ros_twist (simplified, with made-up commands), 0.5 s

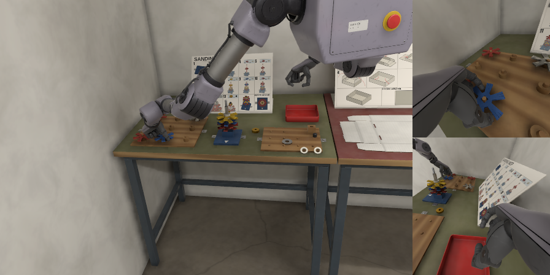R 551 -97 918, -34 22 -92, 63 77 -5, 20, tips 15 22 108, 23 71 109, 5 44 74, -11 40 66, -27 38 59. L 492 561 810, 18 -36 -91, -85 -52 4, 35, tips 15 -12 124, 24 -81 125, 5 -43 74, -11 -40 66, -27 -38 59. Base. Camera -851 521 1494, 88 -10 -47, -17 -98 -10

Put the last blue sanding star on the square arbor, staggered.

right_twist: {linear: {x: 0.000, y: 0.000, z: 0.000}, angular: {x: 0.00, y: 0.00, z: 0.00}}
right_gripper: {position: 0.020}
right_thumb: {thumb_x: 0.000, thumb_y: 0.000, thumb_z: 0.000}
right_index: {index_x: 0.000, index_y: 0.000, index_z: 0.000}
right_middle: {middle_x: 0.000, middle_y: 0.000, middle_z: 0.000}
right_ring: {ring_x: 0.000, ring_y: 0.000, ring_z: 0.000}
right_little: {little_x: 0.000, little_y: 0.000, little_z: 0.000}
left_twist: {linear: {x: 0.000, y: 0.000, z: 0.000}, angular: {x: 0.00, y: 0.00, z: 0.00}}
left_gripper: {position: 0.024}
left_thumb: {thumb_x: 0.000, thumb_y: -0.010, thumb_z: 0.000}
left_index: {index_x: -0.001, index_y: 0.015, index_z: 0.000}
left_middle: {middle_x: 0.000, middle_y: 0.000, middle_z: 0.000}
left_ring: {ring_x: 0.000, ring_y: 0.000, ring_z: 0.000}
left_little: {little_x: 0.000, little_y: 0.000, little_z: 0.000}
cmd_vel: {linear: {x: 0.000, y: 0.000}, angular: {z: 0.000}}
